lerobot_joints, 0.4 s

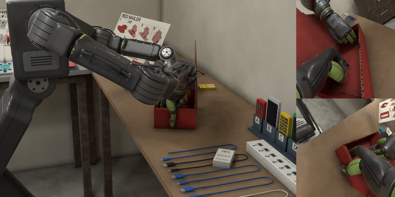R joints 59 28 -77 83 82 -69 -53, 459 -81 820, 5 -23 -97, -19 95 -23, 6, tips 21 35 124, 23 60 125, 6 52 123, -10 43 57, -22 42 51. L joints 54 24 -66 65 98 -59 -65, 522 42 823, 0 -14 -99, -4 99 -14, 0, tips 21 -44 80, 17 -48 124, 6 -44 75, -10 -40 66, -22 -39 59. Torso joints 456. Base. Camera -49 -1480 1471, 27 90 -35, 96 -29 -1
{"right_j1.pos": 59.4, "right_j2.pos": 28.4, "right_j3.pos": -76.8, "right_j4.pos": 82.9, "right_j5.pos": 82.2, "right_j6.pos": -69.4, "right_j7.pos": -52.6, "right_grip.pos": 6, "right_thumb_x.pos": 20.9, "right_thumb_y.pos": 35.0, "right_thumb_z.pos": 124.4, "right_index_x.pos": 22.8, "right_index_y.pos": 59.8, "right_index_z.pos": 124.6, "right_middle_x.pos": 5.6, "right_middle_y.pos": 52.5, "right_middle_z.pos": 123.3, "right_ring_x.pos": -10.1, "right_ring_y.pos": 42.7, "right_ring_z.pos": 56.5, "right_little_x.pos": -22.1, "right_little_y.pos": 41.7, "right_little_z.pos": 51.4, "left_j1.pos": 54.5, "left_j2.pos": 23.9, "left_j3.pos": -66.0, "left_j4.pos": 65.2, "left_j5.pos": 98.1, "left_j6.pos": -58.8, "left_j7.pos": -65.2, "left_grip.pos": 0, "left_thumb_x.pos": 20.8, "left_thumb_y.pos": -44.4, "left_thumb_z.pos": 80.4, "left_index_x.pos": 17.2, "left_index_y.pos": -47.6, "left_index_z.pos": 124.5, "left_middle_x.pos": 6.1, "left_middle_y.pos": -43.7, "left_middle_z.pos": 74.5, "left_ring_x.pos": -10.2, "left_ring_y.pos": -40.4, "left_ring_z.pos": 66.3, "left_little_x.pos": -21.9, "left_little_y.pos": -38.5, "left_little_z.pos": 59.3, "t1.pos": 456.4, "forward.pos": 0.0, "left.pos": 0.0, "turn_left.pos": 0.0}

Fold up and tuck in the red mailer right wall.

{"right_j1.pos": 59.4, "right_j2.pos": 28.1, "right_j3.pos": -77.1, "right_j4.pos": 82.4, "right_j5.pos": 82.0, "right_j6.pos": -69.5, "right_j7.pos": -52.8, "right_grip.pos": 0, "right_thumb_x.pos": 15.0, "right_thumb_y.pos": 41.3, "right_thumb_z.pos": 122.4, "right_index_x.pos": 22.8, "right_index_y.pos": 55.9, "right_index_z.pos": 123.5, "right_middle_x.pos": 5.6, "right_middle_y.pos": 52.9, "right_middle_z.pos": 123.4, "right_ring_x.pos": -10.1, "right_ring_y.pos": 42.7, "right_ring_z.pos": 57.2, "right_little_x.pos": -21.8, "right_little_y.pos": 41.8, "right_little_z.pos": 51.4, "left_j1.pos": 52.0, "left_j2.pos": 28.7, "left_j3.pos": -68.7, "left_j4.pos": 73.8, "left_j5.pos": 93.7, "left_j6.pos": -50.6, "left_j7.pos": -55.2, "left_grip.pos": 0, "left_thumb_x.pos": 20.8, "left_thumb_y.pos": -44.5, "left_thumb_z.pos": 80.4, "left_index_x.pos": 17.0, "left_index_y.pos": -47.9, "left_index_z.pos": 124.5, "left_middle_x.pos": 5.9, "left_middle_y.pos": -43.1, "left_middle_z.pos": 74.2, "left_ring_x.pos": -10.2, "left_ring_y.pos": -40.5, "left_ring_z.pos": 66.2, "left_little_x.pos": -21.8, "left_little_y.pos": -38.5, "left_little_z.pos": 59.2, "t1.pos": 457.3, "forward.pos": 0.1, "left.pos": 0.1, "turn_left.pos": 0.0}
